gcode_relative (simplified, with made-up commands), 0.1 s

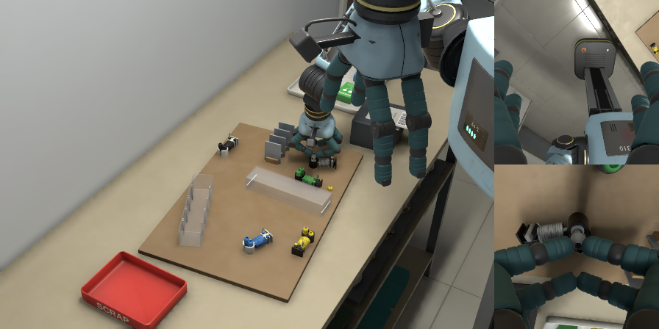R 185 -506 39, -10 -15 -98, 84 -55 0, 5, tips 18 -9 109, 19 12 109, -19 7 108, -19 -7 108. L 463 197 634, 0 0 -100, 0 -100 0, 112, tips 19 66 131, 19 -66 131, -19 -66 131, -19 66 131. Base. Camera 766 705 1040, -25 -75 -61, -95 32 0

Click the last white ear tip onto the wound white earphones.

T1 G91 G1 X0.0 Y0.0 Z0.0 A0.0 B0.0 C0.0 S2.2
